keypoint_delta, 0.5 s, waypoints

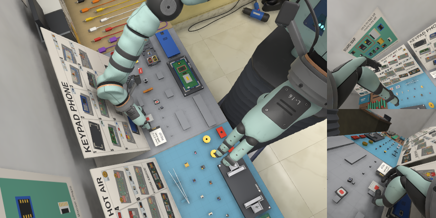R -71 783 245, 26 95 19, 43 6 -90, 13, tips 14 21 91, 14 58 92, 5 36 63. L 118 336 83, 0 100 0, 71 0 70, 81, tips 13 10 103, 18 -89 104, 3 -90 105. Base. Camera 799, -1 94 34, 100 1 0

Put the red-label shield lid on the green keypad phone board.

R508512504502500496498500504t500500500i500500500m500500499 L500500500500500500500500500 B500499500
